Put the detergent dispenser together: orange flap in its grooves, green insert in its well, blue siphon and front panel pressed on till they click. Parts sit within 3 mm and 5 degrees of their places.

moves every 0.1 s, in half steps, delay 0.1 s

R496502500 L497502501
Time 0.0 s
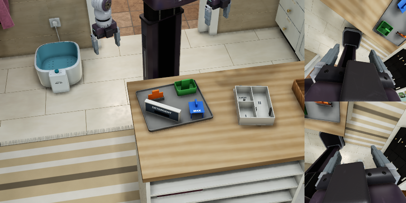C546 R445777605500600500416500446094e466666640 L568768641500600500416500446094e569659687

R496508500 L497508501
R496522500e510514498 L496520500e507520494
R496536500e511530500 L496534500e508536497
R497538501e512534503 L495536502e508542501
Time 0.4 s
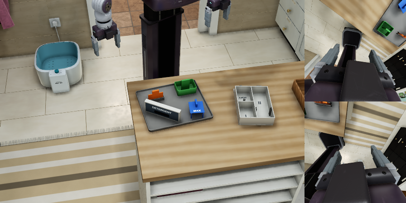C546 R445782605500600500416500446094e466670639 L568772641500600500416500446094e569663687

R497530501e511524500 L497528503e507532499
Re511510500 L497514501e508516497
hold
hold
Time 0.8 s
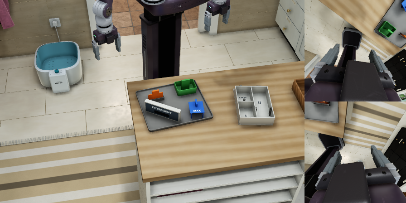C546 R445785605500600500416500446094e466674640 L568776641500600500416500446094e569667687

hold
hold
B501499497
B504497486
B508495472
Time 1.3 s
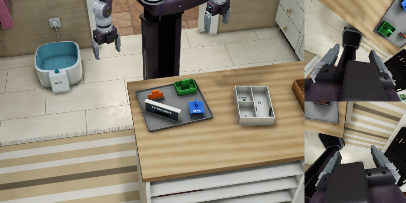C546 R443785606500600500415500447094e464674640 L567776639500600499415499447094e569667686

B513492458
B516490447
B519487437
B521486432
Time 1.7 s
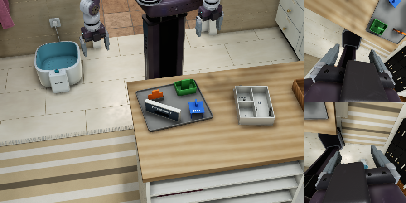C546 R426785612500600500408500461094e453674642 L554776626500600500408500461094e563667671

B522486429
B521486429
B518485432
B516486439
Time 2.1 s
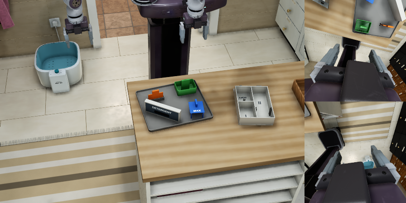C546 R407784625499600500402499481094e436675647 L535775612499600499402499482094e550668652

B515489448
B512493461
B507496476
B502499491
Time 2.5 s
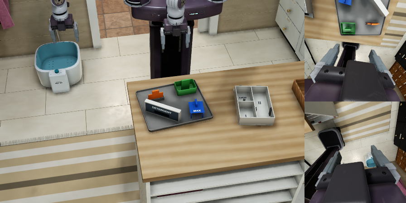C546 R394786632500600500400500493094e428676651 L519776604500600500400500494094e542668643

hold
hold
hold
hold
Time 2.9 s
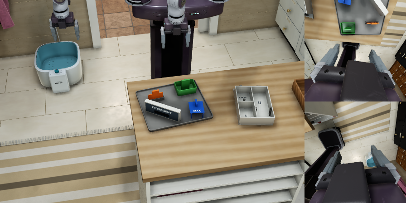C546 R394785634500600500400500494094e427676652 L519776605500600500400500494094e541668643

hold
R497502501
hold
hold
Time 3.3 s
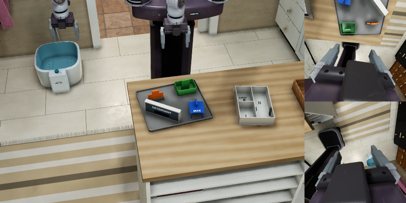C546 R394785634500600500400500494094e427676652 L519776605500600500400500494094e541668643

hold
R496504500 L491510496500488500460
L484518491500472500460
L476530481501450498465
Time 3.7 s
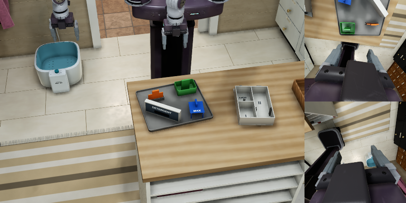C546 R394785634500600500400500494094e427676652 L518777604500600500401500484054e540670641

L468542473501432498500
L464550469500422500500
L462552468500416500500
L462552468498412499500
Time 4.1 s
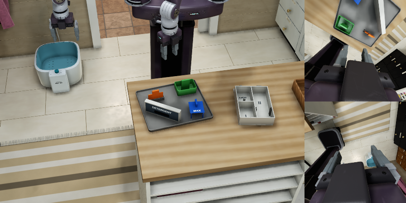C546 R394785634500600500400500494094e427676652 L511787597501600501426501433045e533679633

L463550466497414501500
L463552466497414501500
L462552468498414499500
L462550468499418502500
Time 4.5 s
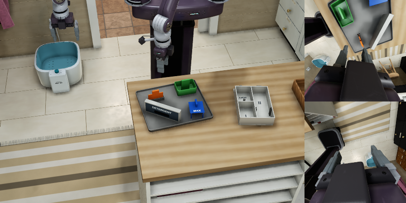C546 R394785634500600500400500494094e427676652 L504798590501600501482501402045e527691627

L464546469499424502500
L473536477497442501500
L480522485497464501500
L488512492497482501500
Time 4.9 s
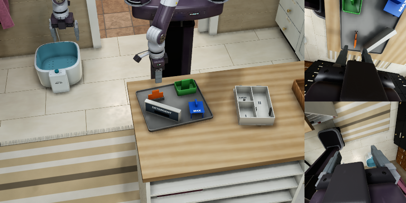C546 R394785634500600500400500494094e427676652 L499805584500600500526500403045e523700623

hold
L496502500500500500500
hold
hold
hold
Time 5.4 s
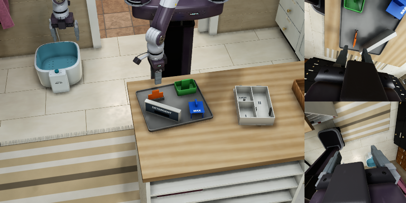C546 R394785634500600500400500494094e427676652 L498806584500600500528500404045e523701623

hold
L496502500
L494504499
L494504499
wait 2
L496510500500500500490
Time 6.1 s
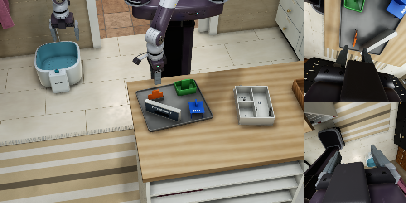C546 R394785634500600500400500494094e427676652 L498806584500600500528500404045e523701623

L494522499500502500483
L494536499
L492546499500502500500
L492552499500502500500
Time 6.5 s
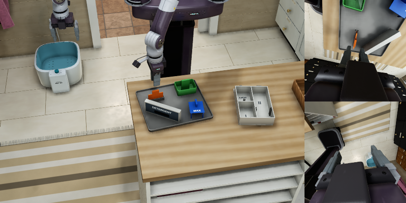C546 R394785634500600500400500494094e427676652 L497812584500600500527500404028e522704622

L494554499
L494548499
L496540500500500500497
L496528500
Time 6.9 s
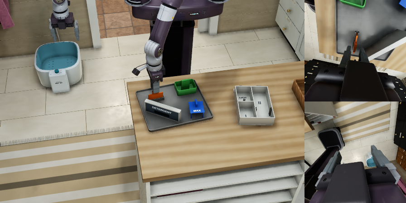C546 R394785634500600500400500494094e427676652 L497823584501600501527501404025e520715619

L496518498
hold
hold
hold
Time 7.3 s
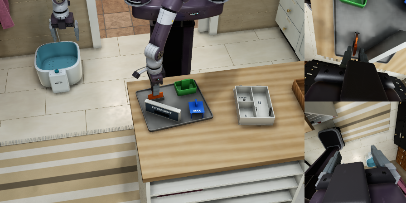C546 R394785634500600500400500494094e427676652 L497825584500600500527500404025e520716619

hold
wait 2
L496502500500502500475
hold
hold
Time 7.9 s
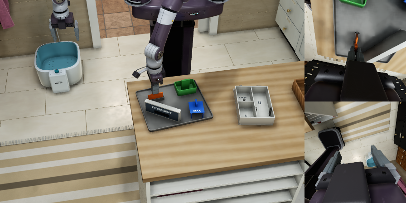C546 R394785634500600500400500494094e427676652 L496825584500600500526500403007e520716619

hold
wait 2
L498494499
L496480498
L496454500
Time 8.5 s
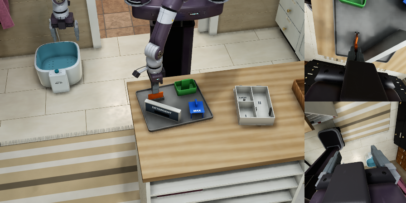C546 R394785634500600500400500494094e427676652 L497823584500600500526500403007e520714619

L498432499
L514420498
L536422492501502498500
R497502501 L568444484501506498500
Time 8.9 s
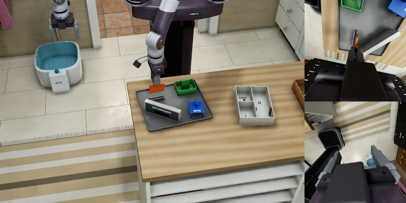C546 R394785634500600500400500494094e427676652 L500806583500600500525500403007e525701622

L601466479501508498500
L620486477500508500500
L627496475501508498500
L632500473501508498500
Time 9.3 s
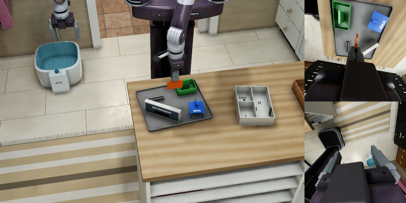C546 R395785634500600500400500494094e427676652 L526802579499600500519500402007e540692619

L632500473499510497500
L631502475499510497500
L633502476499510497500
L632500473499508497500
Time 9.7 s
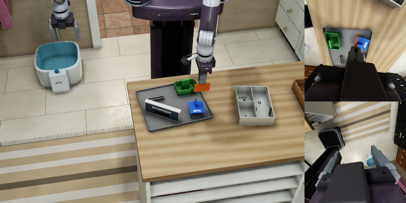C546 R394785634500600500400500494094e427676652 L555802573499600500512500401007e557690615

L632500473499508497500
L632502473501510498500
L632504473501510498500
L631508475499510497500
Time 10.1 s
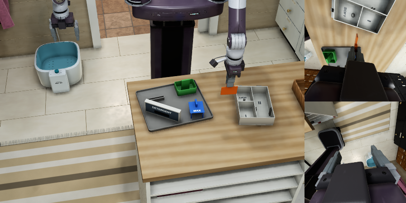C546 R394785634500600500400500494094e427676652 L585802568499600501505501400007e575693613

L626514477499508497500
L612518480499508497500
L593520482498508499500
L564518489
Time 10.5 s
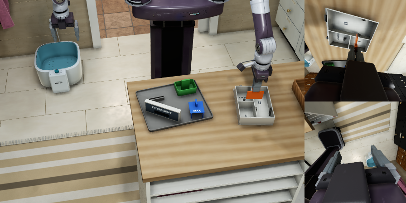C546 R395785634500600500400500494094e427676652 L609805563499600501499501400007e589701611

L540512494499502497500
L518508499
hold
hold
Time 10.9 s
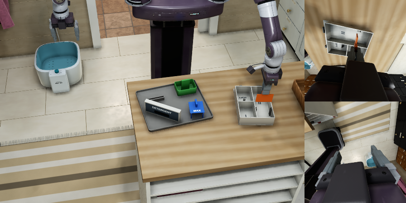C546 R394785634500600500400500494094e427676652 L615807562500600500498500400007e592704611

hold
hold
hold
L497498503
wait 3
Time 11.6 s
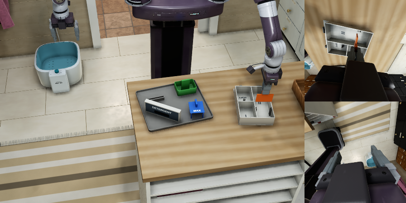C546 R394785634500600500400500494094e427676652 L615806562500600500498500400007e592703611

L501506498
L504512495498502499500
L505520493
L503528493498502499500
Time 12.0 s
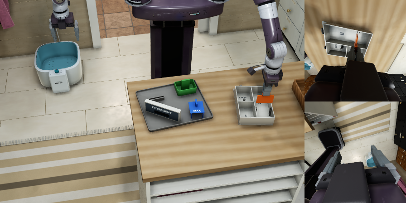C546 R394785634500600500400500494094e427676652 L616809561500600500497500400007e593706610

L500534496
L498530499
L497526503
L498524505
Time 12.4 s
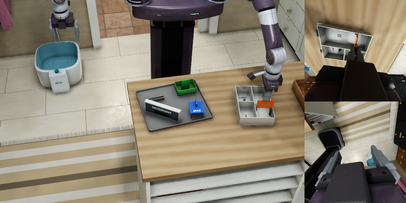C546 R394785634500600500400500494094e427676652 L616814560501600499497499400007e594710609

L498524504
L500510500
hold
hold
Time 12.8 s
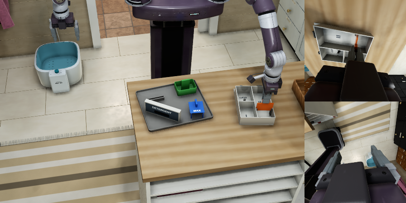C546 R395785634500600500400500494094e427676652 L617818560500600499497499400007e594713608

hold
hold
L497506503
L497514503
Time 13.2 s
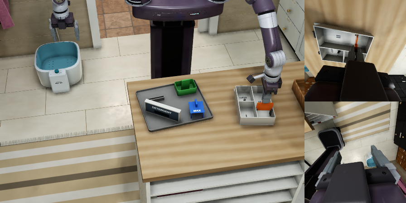C546 R394785634500600500400500494094e427676652 L617818560501600499497499400007e594714608

L498524504
L501532503
L500532504500498500500
L498528504
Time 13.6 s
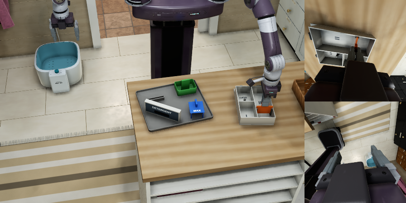C546 R394785634500600500400500494094e427676652 L617824560500600500497500400007e595719607

L498520504
L498518504500500500518
hold
hold
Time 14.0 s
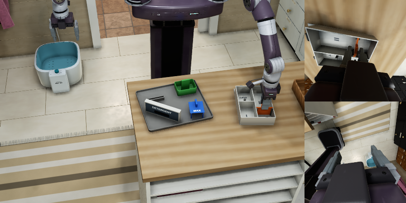C546 R394785634500600500400500494094e427676652 L617828561500600500498500400025e595722607

hold
hold
hold
hold
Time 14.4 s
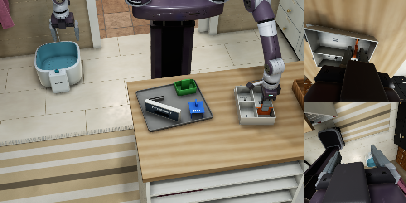C546 R394785634500600500400500494094e427676652 L617827561500600500498500400025e595721607

hold
L497486501
L497470503500502500517
L490450507500506500500
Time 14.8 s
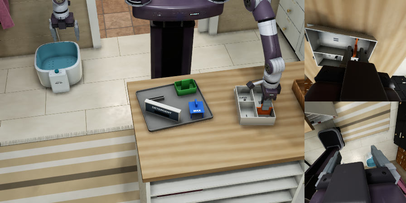C546 R394785634500600500400500494094e427676652 L617824560500600500497500400040e595719607

L480438511500514500504
L461438520501534498500
L441446529503554499500
L425460537502570501500
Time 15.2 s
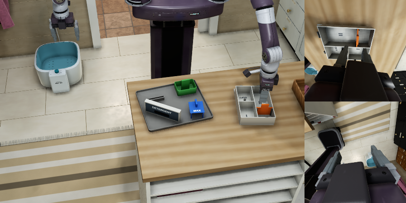C546 R394785634500600500400500494094e427676652 L610811564501600500473500404044e590704610

L413476542502580501500
Re530478507 L410488545502584501500e472460509
L410496545502584501500e471468507
L411500544502584501500e470476509
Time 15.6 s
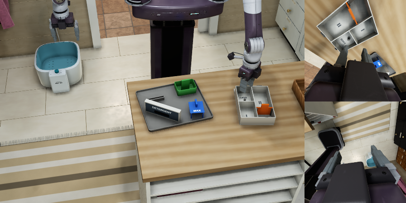C546 R394785634500600500400500494094e427676652 L591808573500600499423500437044e579694613

L408502545502586501500e467480510
L408502545502586501500
L410502545502584501500
L410502545502584501500
